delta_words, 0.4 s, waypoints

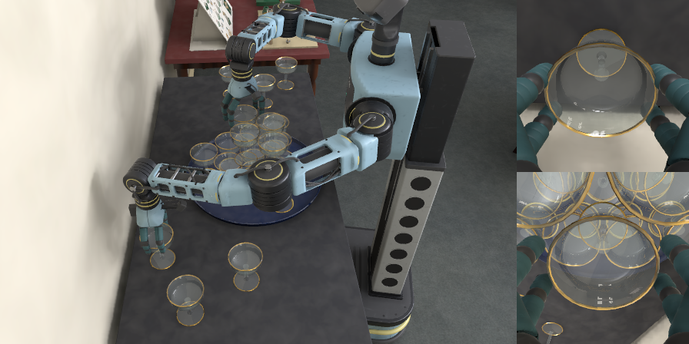R -55 864 1173, 0 100 0, -84 0 -54, 91, tips 19 -53 131, 19 53 132, -19 53 132, -19 -53 132. L -280 977 787, 0 100 0, 7 0 -100, 70, tips 19 42 131, 19 -45 131, -19 -44 131, -19 42 131. Base. Camera 1080, -1 69 73, 100 1 0

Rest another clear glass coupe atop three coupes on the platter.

R right 1 up 29 away 6 tipaway 0 open 1t500499500i500500500m500501500r500499500 L right 1 up 31 away 4 close 15t500491500i500518499m500517500r500485499 B500500500
